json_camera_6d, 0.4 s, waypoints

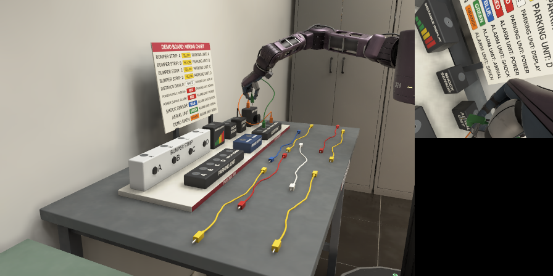R 183 -167 1437, 22 78 59, -96 5 28, 3, tips 13 28 104, 13 49 105, 5 38 53, -9 36 47, -18 35 42. Base. Camera 396, -1 -97 -26
{"arm": {"position": [0.183, -0.167, 1.437], "rotation": [-0.188, 0.628, -0.756, -0.958, 0.054, 0.283], "gripper": 0.003, "thumb": [0.013, 0.028, 0.104], "index": [0.013, 0.049, 0.105], "middle": [0.005, 0.038, 0.053], "ring": [-0.009, 0.036, 0.047], "little": [-0.018, 0.035, 0.042]}, "base": [0.000, 0.000, 0.000]}

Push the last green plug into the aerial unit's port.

{"arm": {"position": [0.151, -0.173, 1.499], "rotation": [-0.239, 0.814, -0.529, -0.924, -0.024, 0.381], "gripper": 0.000, "thumb": [0.014, 0.035, 0.102], "index": [0.015, 0.041, 0.102], "middle": [0.005, 0.038, 0.053], "ring": [-0.009, 0.036, 0.048], "little": [-0.018, 0.035, 0.043]}, "base": [0.000, 0.000, 0.000]}
